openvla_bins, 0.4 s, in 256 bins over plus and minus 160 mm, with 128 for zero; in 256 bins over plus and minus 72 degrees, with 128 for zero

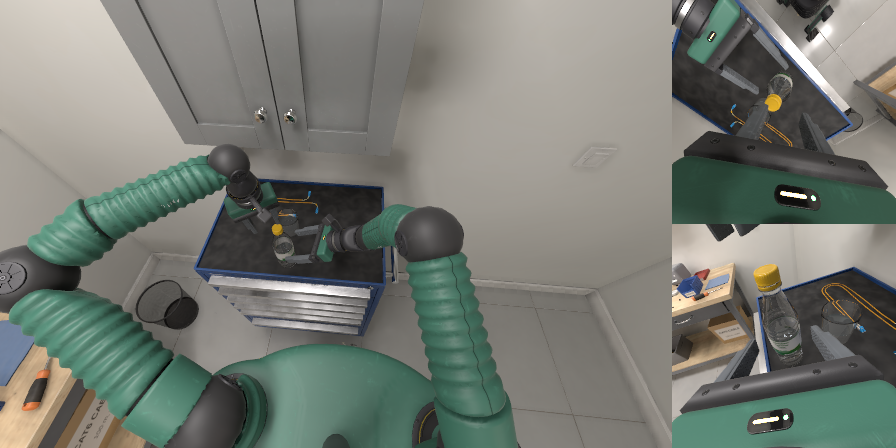R -132 70 821, -85 13 52, 21 -81 55, 90. L -197 -1 705, 0 42 91, -90 39 -18, 55. Base. Camera 841, 0 -57 -82

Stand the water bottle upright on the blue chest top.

159 127 114 127 128 128 210 113 138 110 148 128 128 126 128 128 128
